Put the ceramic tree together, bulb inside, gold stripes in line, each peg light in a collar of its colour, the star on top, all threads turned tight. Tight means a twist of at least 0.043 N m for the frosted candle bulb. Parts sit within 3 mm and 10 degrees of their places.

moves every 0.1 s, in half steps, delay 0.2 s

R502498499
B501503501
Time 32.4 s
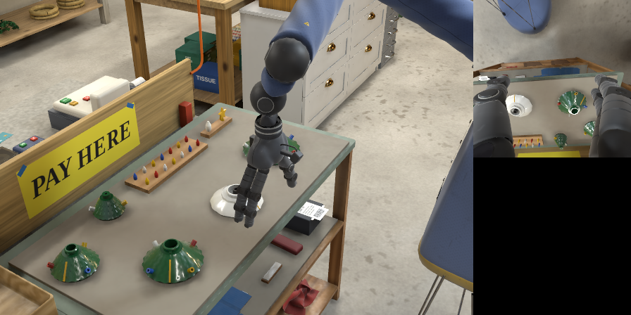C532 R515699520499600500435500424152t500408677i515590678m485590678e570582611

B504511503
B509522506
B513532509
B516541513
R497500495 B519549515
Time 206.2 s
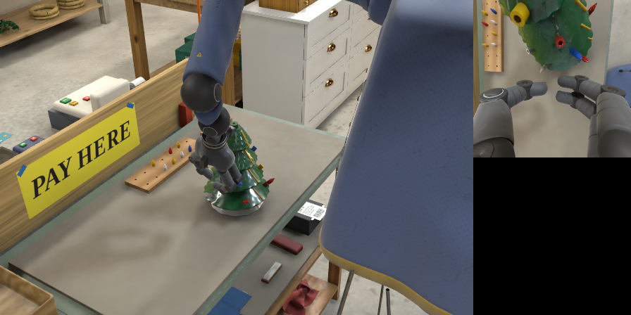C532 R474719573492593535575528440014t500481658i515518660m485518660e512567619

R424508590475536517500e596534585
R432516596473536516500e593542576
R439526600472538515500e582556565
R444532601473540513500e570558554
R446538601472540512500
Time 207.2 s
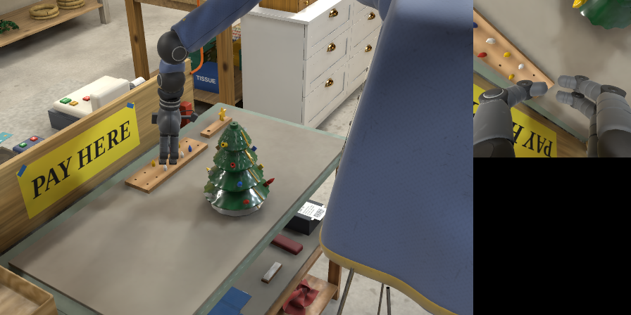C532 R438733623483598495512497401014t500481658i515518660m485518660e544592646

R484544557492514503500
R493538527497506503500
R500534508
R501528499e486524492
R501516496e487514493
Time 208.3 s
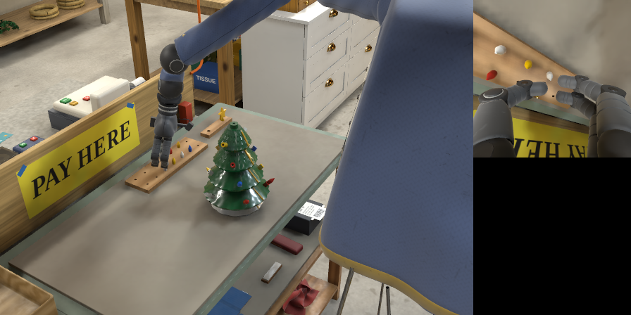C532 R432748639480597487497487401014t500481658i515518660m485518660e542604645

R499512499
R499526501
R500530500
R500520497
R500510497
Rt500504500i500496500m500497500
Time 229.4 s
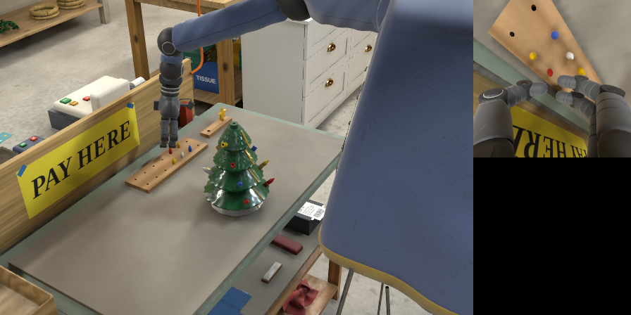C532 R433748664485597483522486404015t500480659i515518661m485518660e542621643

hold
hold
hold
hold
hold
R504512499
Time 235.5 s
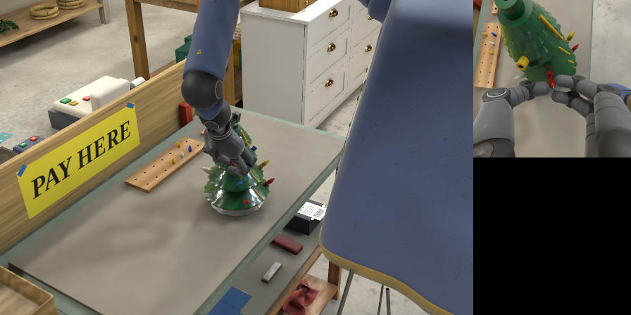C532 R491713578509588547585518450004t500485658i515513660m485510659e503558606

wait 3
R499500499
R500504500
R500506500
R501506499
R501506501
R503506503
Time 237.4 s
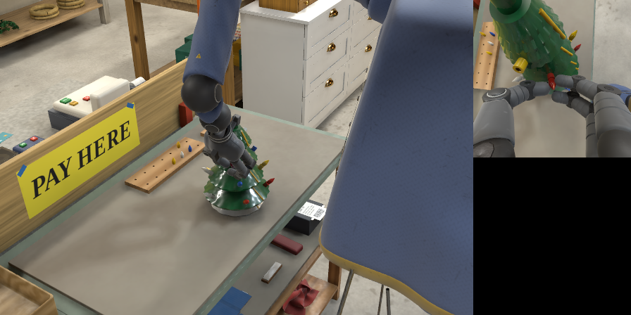C532 R491717581509588547585518450004t500485659i515514661m485510659e503561607

Rt500497500i500503500m500505500
Rm500504501
Rm500503501
R500488489
R500472472m500501500
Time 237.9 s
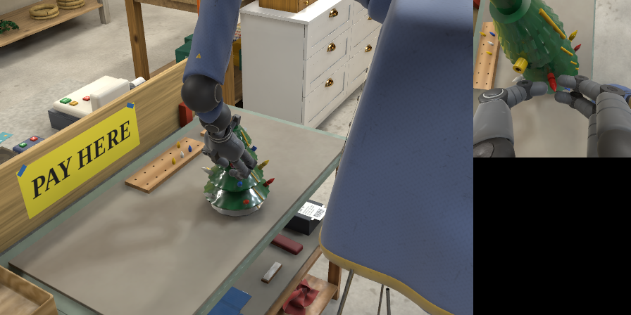C532 R491717581509588547585518450013t500481658i515518661m485516660e503561607

R484464465500508506500
R460468470499522513500
R438478487498536523500e509490506
R424490507498550531500e517498522
R420498525496558535500e527512538
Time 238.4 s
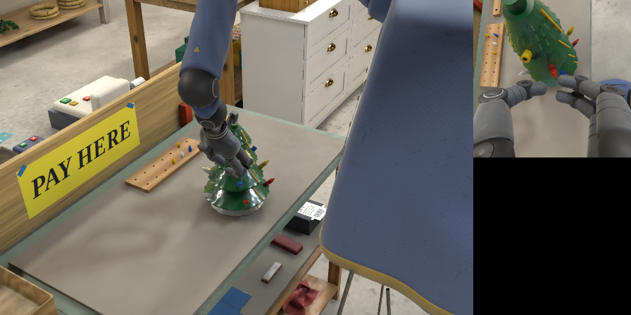C532 R485710575508588546577523441014t500481658i515518661m485517660e503557605

R424506544495560537500e538524553
R433512558495560537500e543526559
R442518566494562535500e549532564
R450522574492562534500e556540568
R457526581492562534500e566548575
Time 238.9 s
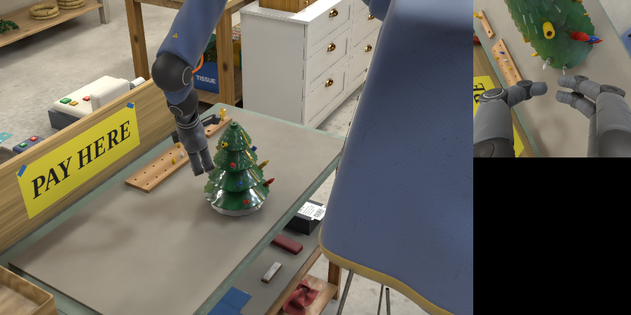C532 R465712585503592539526537411014t500481658i515518661m485517660e512562617

R465530585491564533500e578580586
R469534587489564531500e579586582
R470536588489564531500e575568567
R470536585489564531500e560562550
R469536584488564527500e557562544
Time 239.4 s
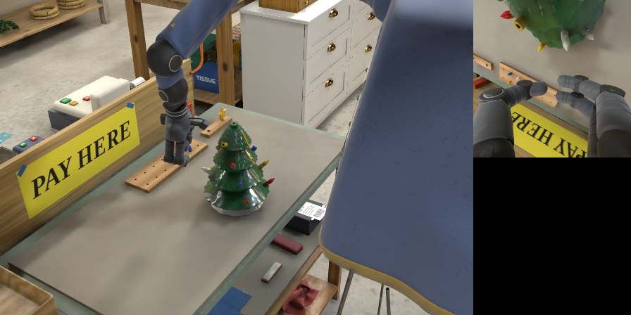C532 R453720608496595530461526412014t500481659i515518661m485517660e529578636

R469538587486564526500e554560539
R469542587486566526500e551562533
R470544588485566524500e546566528
R473546588483562523500
R479548588486556520500
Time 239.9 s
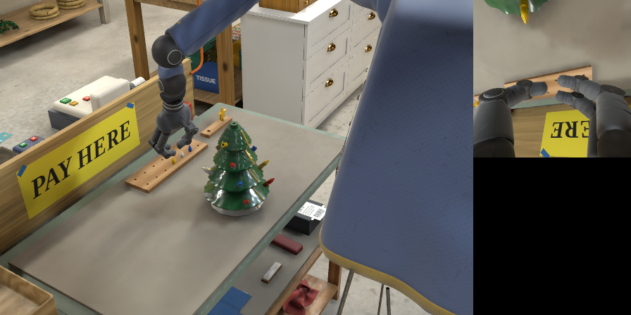C532 R444731632490597522413502450014t500481659i515518661m485517660e542593645

R486546572490542516500e517554508
R494544547494522509500
R497540520499508504500
R500534503
R501524499
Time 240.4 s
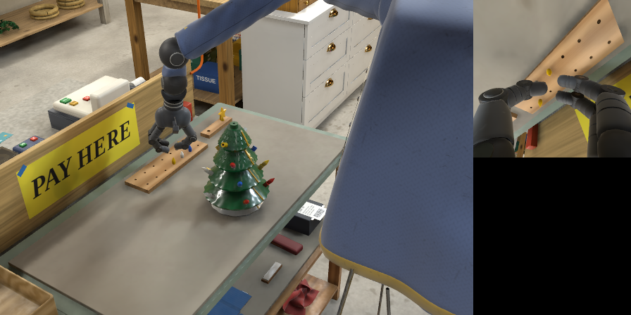C532 R440745651485598516402487487014t500481659i515518661m485517660e546605647

hold
hold
hold
hold
hold
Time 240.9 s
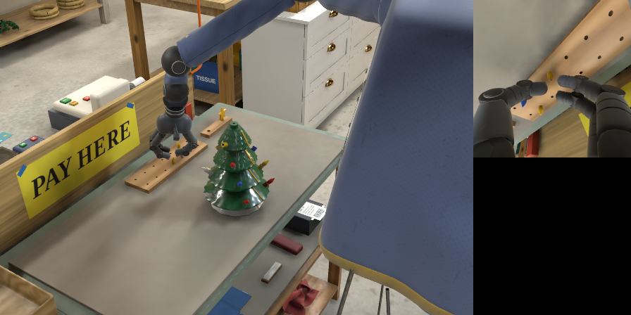C532 R440748651485597517402487487014t500481659i515518661m485517660e546608646

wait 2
R500512497
R501526499503498500500
R503528497
R501520499e489512492
R500510497e490510493
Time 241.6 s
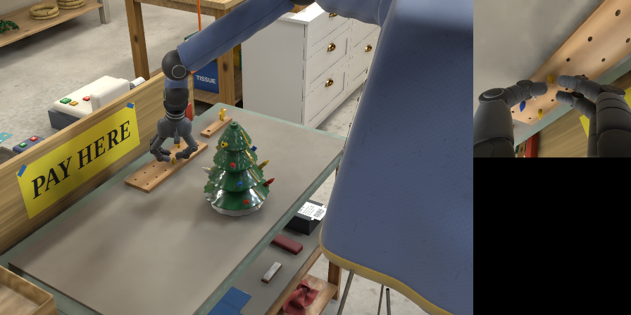C532 R440753651485597517402487485014t500481658i515518661m485517660e545610646

R500502497t500504500i500495499m500496500
Rt500505500i500494499m500495500
Rm500495500
Rt500504500i500495500m500495500
Rt500498500i500500501m500495500
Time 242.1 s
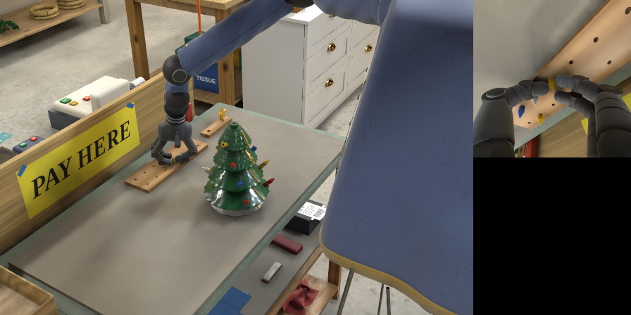C532 R440755651484597517402487486006t500485659i515514660m485513660e544611645

Rt500498500i500501500m500495500
Rt500501499i500499499m500500499
hold
R500494497i500498500
R500472497
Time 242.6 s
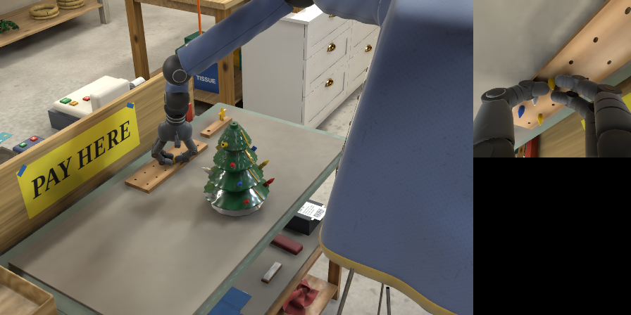C532 R440755651484597517402487486004t500485658i515514660m485509659e544611645

R501448496
R506434491497498497500
R517432483494496492500e500460503
R531428463486490480500
R546424444477484472500
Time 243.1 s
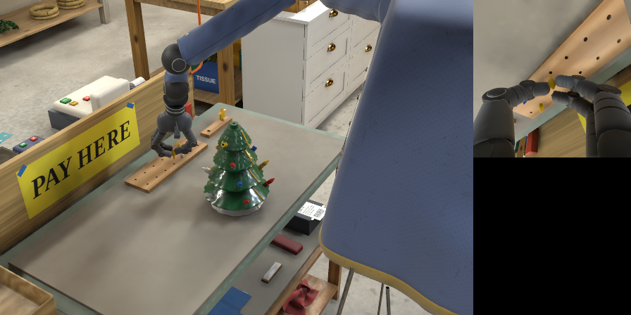C532 R441743649486598515402489484004t500485658i515513660m485510659e547604647

R555418431470480465500
R560414430464478462500e467456485
R562414427460478461500e457458478
R562416427460478461500e443448467
R560424430463480467500e440440461
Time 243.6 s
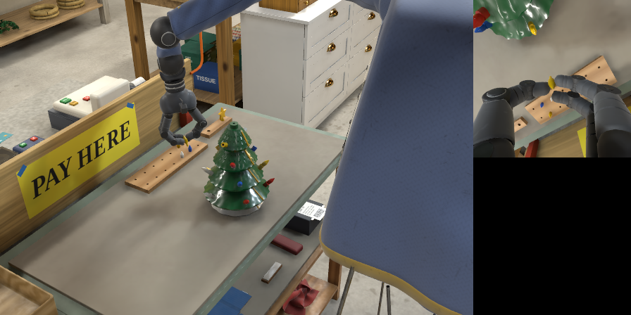C532 R457722632514598489406509467004t500485658i515513660m485510659e544590645

R554430435467484474500e453438465
R547454448477490481500
R538482464489496489500
R531506474494498494500
R522516483
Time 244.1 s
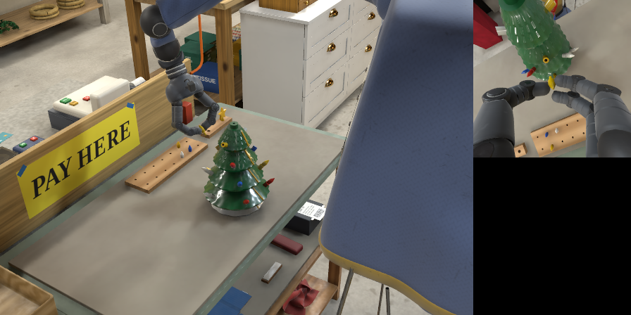C532 R471709617535589470414518452004t500485658i515513660m485510659e538578641

R511512489
hold
hold
R501496496
hold
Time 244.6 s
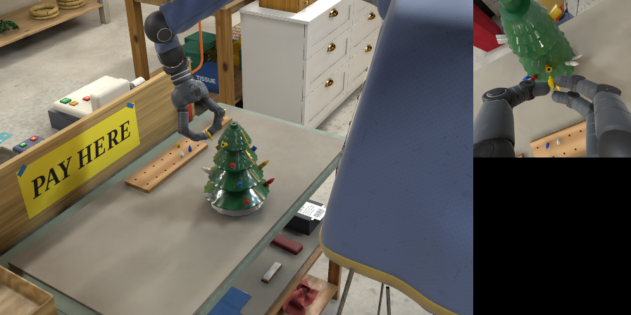C532 R473711615536588469414518452004t500485658i515513660m485510659e539580642

hold
hold
hold
hold
R506500491
R513504487499500499500
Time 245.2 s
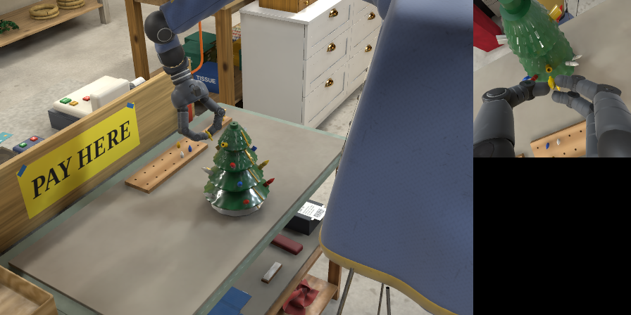C532 R473711615536588469414518452004t500485658i515513660m485510659e539580642

R515506484
R513504487
R508500491
hold
hold
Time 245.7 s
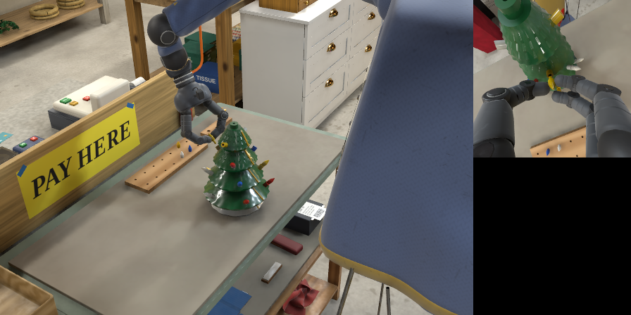C532 R476713613536588468414518451004t500485658i515513660m485510659e541581643

hold
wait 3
R501502496
R504504496
R504506496
R504506496
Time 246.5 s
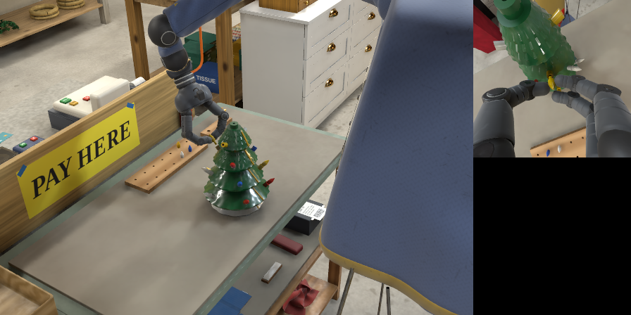C532 R476714612537588468414518451004t500485658i515513660m485510659e541582643

R506506494
R507504493
R507504493
R507504493
hold
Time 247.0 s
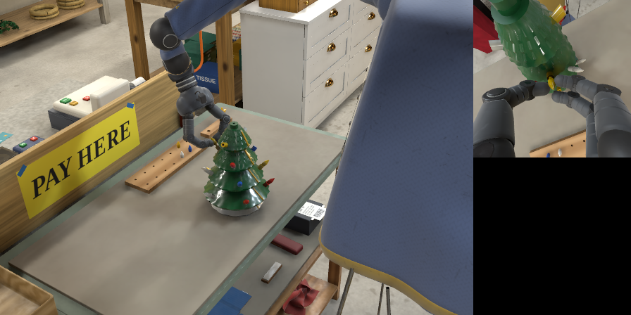C532 R478716612537588468415518451004t500485658i515513660m485510659e541583644

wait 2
Rt500501500
Rt500501500i500499500
Rt500498500i500502500m500502500
Rt500497500i500503500m500503500
Rt500495500i500505500m500505500
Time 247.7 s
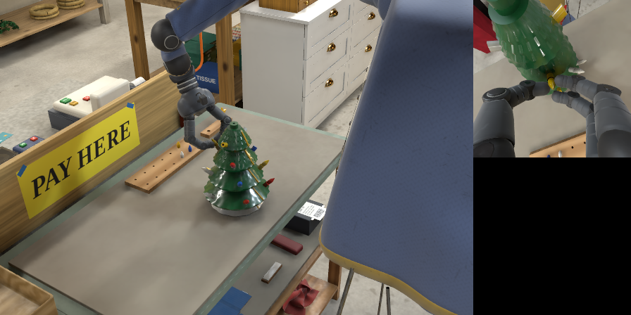C532 R478716611537588468414518451005t500485659i515514661m485511659e542584644

Rt500497500i500503500m500505500
hold
Rm500503501
R496490501
R482474510e483484489
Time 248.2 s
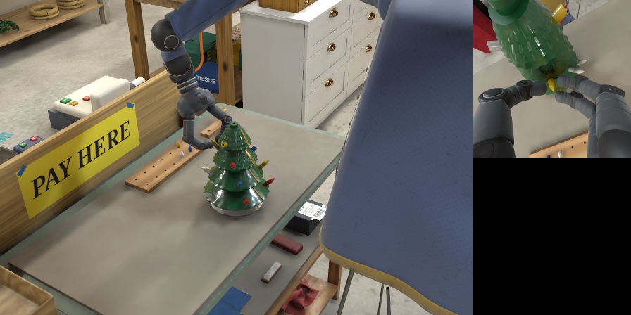C532 R478716611537588468414518451014t500481659i515518660m485517659e542584644

R473472522503502503500
R472486534506502506500
R473510551513502513500
R471530570520504519500
R467542583523506525500
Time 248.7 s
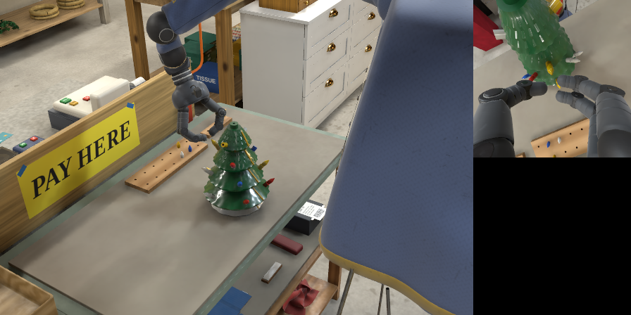C532 R472714620532590472413516453014t500480659i515518660m485518660e541581643

R466546590527506529500
R466550590529506533500e553542529
R466552590530508535500e557548530
R468552591529508533500
R467552591529508533500
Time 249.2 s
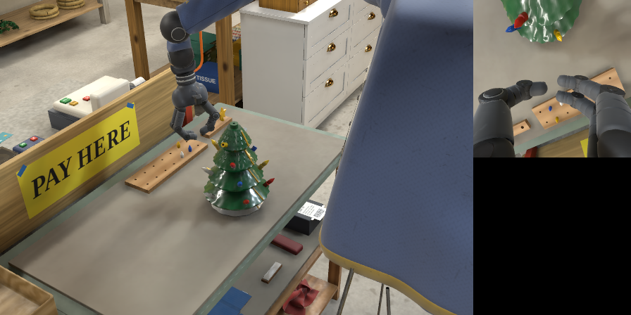C532 R462727645507599492408503461014t500480659i515518660m485518660e552588649

R469554587525506532500
R469548581520506528500e534558514
R477542561516504521500e527562509
R488538536510502513500e513554504
R495532514
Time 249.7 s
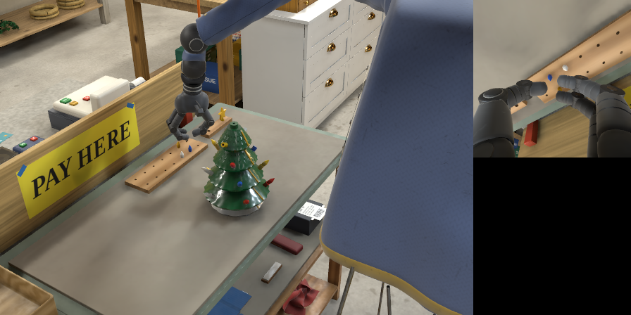C532 R453741667484598511407489465014t500480659i515518660m485518660e561600653

R499530501
R500520497
R503508497
hold
hold
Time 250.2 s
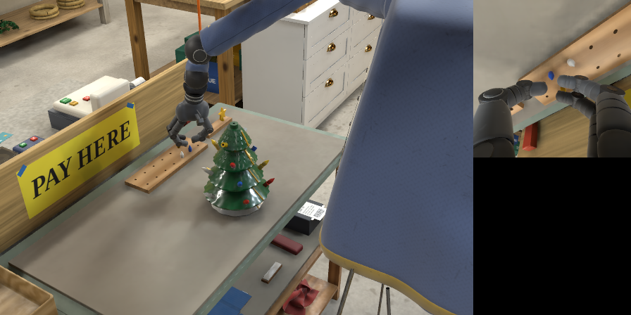C532 R452748670482597513407487466014t500480659i515518660m485518660e561606653

hold
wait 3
R499514499
R496528499
R497530497503500500500
R499520499
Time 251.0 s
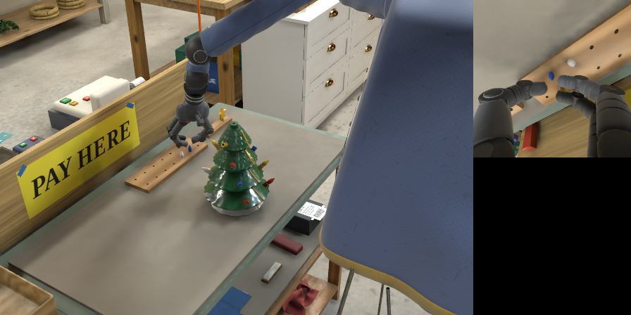C532 R452751670482597513407487466014t500480659i515518660m485518660e560608652

R503512497
Rt500505500i500495500m500496500
R500500497m500495500
R500500497t500505500i500495500m500495500
Rt500504500i500495500m500495500
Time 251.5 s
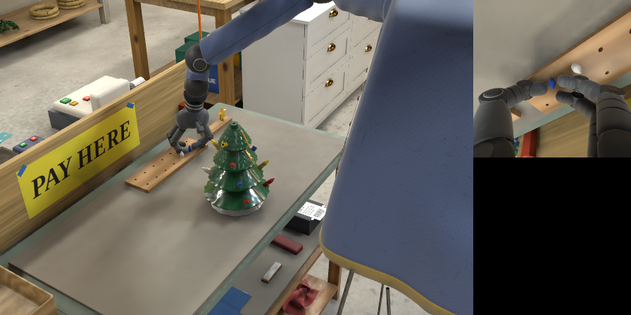C532 R451755670481597514407487465011t500483659i515516660m485516660e559611652

Rt500501500i500495500m500495500
Rt500498500i500499500m500495500
Rt500500499i500498499m500500499
Ri500499499
R504496499t500502499i500498499m500501499
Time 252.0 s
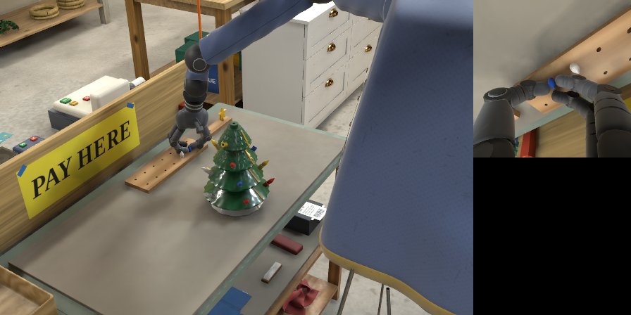C532 R451755670481597514407487466004t500485659i515514660m485509660e559611652

R503474497e497486500
R503450497e507472504
R507434493499502501500i500498500e517468508
R522436485496510504500
R546438472490524510500
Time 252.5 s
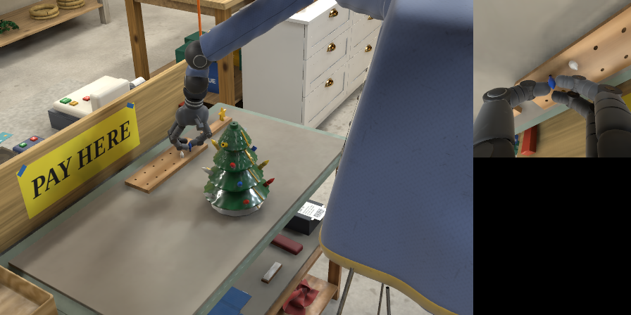C532 R452749670481597514407487466003t500486658i515514660m485510659e562605653

R573446454486536514500
R588446441483544517500e631492529
R594446429479548519500e642496523
R595446425475550520500e649500516
R596444426472552520500e650504506
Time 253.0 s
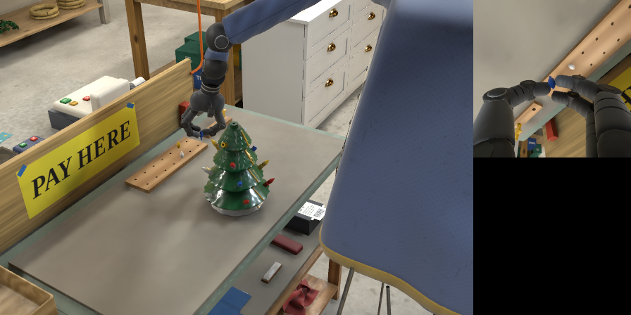C532 R470732657471595510404471500003t500486658i515514660m485510659e592601660

R599444429471552519500e653504498
R601444433468552519500e654500488
R601446433466550517500
R601446431465550516500
R595448425463548515500
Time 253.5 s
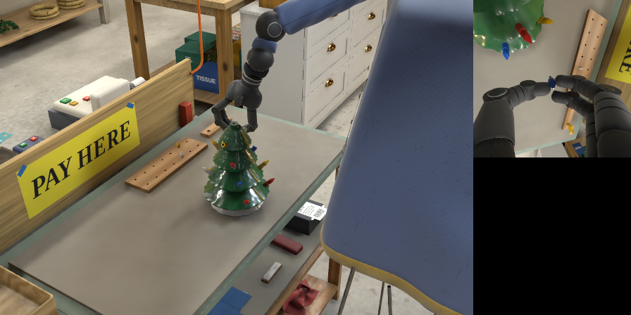C532 R494719641459591503420462547003t500486658i515514660m485510659e633601659

R588454418463546515500
R572464411466540512500
R552474411472532509500
R523492428480520506500
R498508451490510502500
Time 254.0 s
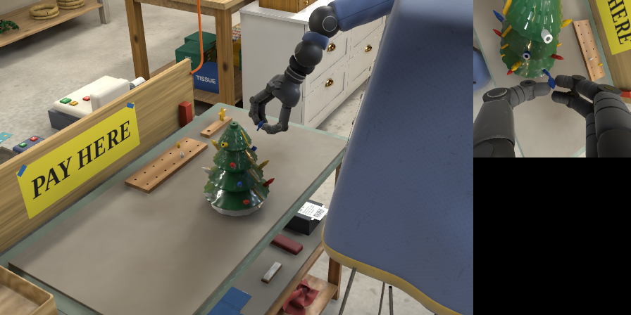C532 R517707618446584496455475586003t500486658i515514660m485510659e663601649

R485520472
R481520485499500501500
R489510492
hold
hold
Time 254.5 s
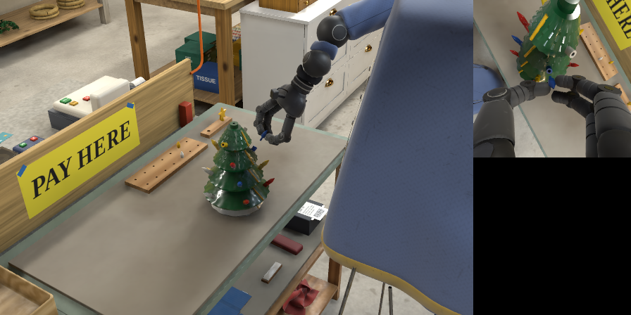C532 R515711611445583494459479589003t500486658i515514660m485510659e659603651

hold
R500498497
hold
hold
hold
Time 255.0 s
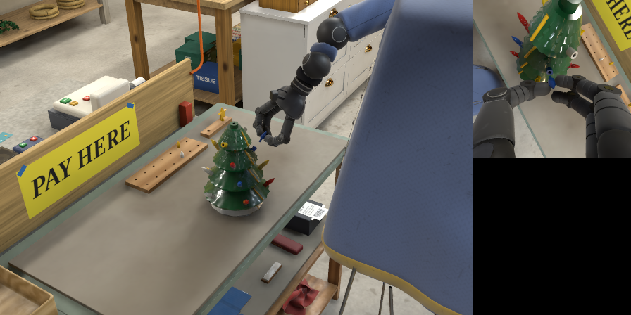C532 R515711611445583494459479589003t500486658i515514660m485510659e659603651

hold
R497500494
R493506493500500503500
R490508493499500504500
R491506494499500504500
R494502494
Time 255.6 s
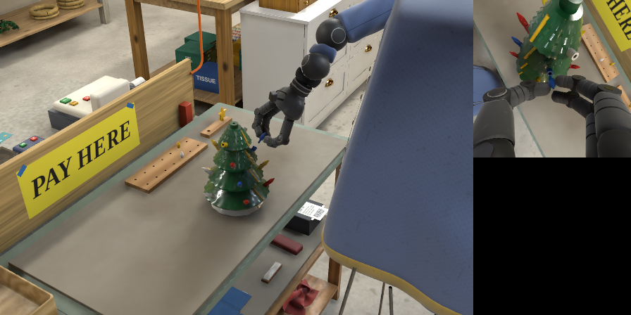C532 R514713610444583494459479589003t500486658i515514660m485510659e658604651

hold
hold
hold
hold
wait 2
R500500497
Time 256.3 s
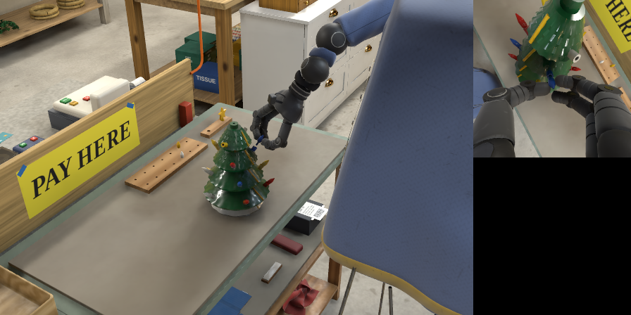C532 R513714610443582494460479589003t500486658i515514660m485510659e658604651

R499504499
R497506497e497496503
R497506497
R494504497
R496504496
R496504493
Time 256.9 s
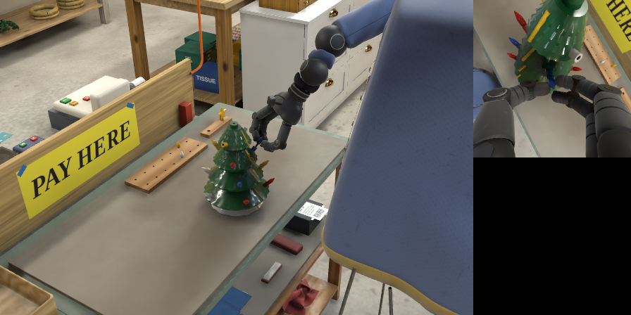C532 R512716610443582494460479589003t500486658i515514660m485510659e656604652

R496504493
hold
R499498496
hold
hold
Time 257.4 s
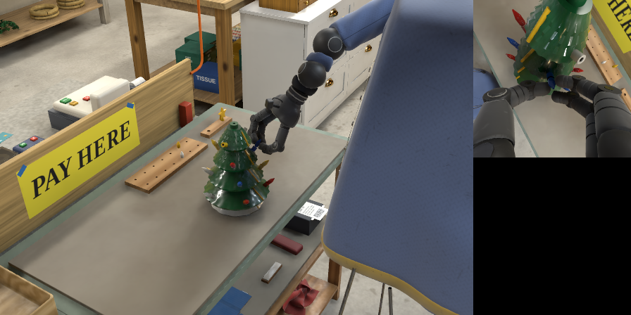C532 R511717609443582494460479589003t500486658i515514660m485510659e654604653

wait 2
Rt500501500i500499500
Rt500498500i500502500m500502500
Rt500497500i500503500m500503500
Rt500495500i500505500m500505500
Rt500497500i500503500m500506500
Rt500498500
